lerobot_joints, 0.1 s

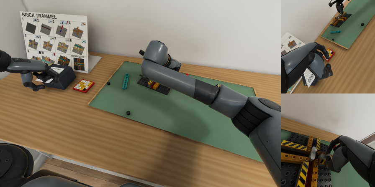R joints 71 21 -65 84 31 -107 103, 646 1 54, 9 -7 -99, 78 -61 12, 0, tips 17 35 108, 25 55 109, 6 45 65, -13 42 58. L joints 60 143 -69 128 142 -44 -38, 380 458 123, 0 0 -100, -90 44 0, 7, tips 17 -30 108, 25 -63 109, 6 -43 75, -13 -40 66. Torso joints 504. Base. Camera 128 20 458, 66 16 -73, 24 -97 0
{"right_j1.pos": 71.2, "right_j2.pos": 21.3, "right_j3.pos": -65.2, "right_j4.pos": 84.5, "right_j5.pos": 30.5, "right_j6.pos": -107.4, "right_j7.pos": 103.3, "right_grip.pos": 0, "right_thumb_x.pos": 17.2, "right_thumb_y.pos": 35.3, "right_thumb_z.pos": 107.6, "right_index_x.pos": 24.7, "right_index_y.pos": 55.4, "right_index_z.pos": 108.8, "right_middle_x.pos": 5.6, "right_middle_y.pos": 44.6, "right_middle_z.pos": 65.5, "right_ring_x.pos": -13.4, "right_ring_y.pos": 41.6, "right_ring_z.pos": 58.4, "left_j1.pos": 60.1, "left_j2.pos": 143.2, "left_j3.pos": -69.1, "left_j4.pos": 128.2, "left_j5.pos": 141.7, "left_j6.pos": -43.9, "left_j7.pos": -38.4, "left_grip.pos": 7, "left_thumb_x.pos": 17.3, "left_thumb_y.pos": -29.6, "left_thumb_z.pos": 107.6, "left_index_x.pos": 25.4, "left_index_y.pos": -62.6, "left_index_z.pos": 109.1, "left_middle_x.pos": 5.6, "left_middle_y.pos": -43.4, "left_middle_z.pos": 74.9, "left_ring_x.pos": -13.1, "left_ring_y.pos": -40.1, "left_ring_z.pos": 66.5, "t1.pos": 503.6, "forward.pos": 0.0, "left.pos": 0.0, "turn_left.pos": 0.0}

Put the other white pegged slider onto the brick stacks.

{"right_j1.pos": 71.0, "right_j2.pos": 21.1, "right_j3.pos": -65.4, "right_j4.pos": 84.2, "right_j5.pos": 30.3, "right_j6.pos": -107.1, "right_j7.pos": 103.4, "right_grip.pos": 0, "right_thumb_x.pos": 18.1, "right_thumb_y.pos": 38.8, "right_thumb_z.pos": 106.4, "right_index_x.pos": 24.7, "right_index_y.pos": 52.6, "right_index_z.pos": 107.1, "right_middle_x.pos": 5.6, "right_middle_y.pos": 44.6, "right_middle_z.pos": 65.4, "right_ring_x.pos": -13.3, "right_ring_y.pos": 41.6, "right_ring_z.pos": 58.3, "left_j1.pos": 60.1, "left_j2.pos": 143.2, "left_j3.pos": -69.1, "left_j4.pos": 128.2, "left_j5.pos": 141.7, "left_j6.pos": -43.9, "left_j7.pos": -38.4, "left_grip.pos": 7, "left_thumb_x.pos": 17.4, "left_thumb_y.pos": -29.4, "left_thumb_z.pos": 107.6, "left_index_x.pos": 25.2, "left_index_y.pos": -62.7, "left_index_z.pos": 109.0, "left_middle_x.pos": 5.6, "left_middle_y.pos": -43.5, "left_middle_z.pos": 75.0, "left_ring_x.pos": -13.2, "left_ring_y.pos": -40.2, "left_ring_z.pos": 66.2, "t1.pos": 503.6, "forward.pos": 0.0, "left.pos": 0.0, "turn_left.pos": 0.0}
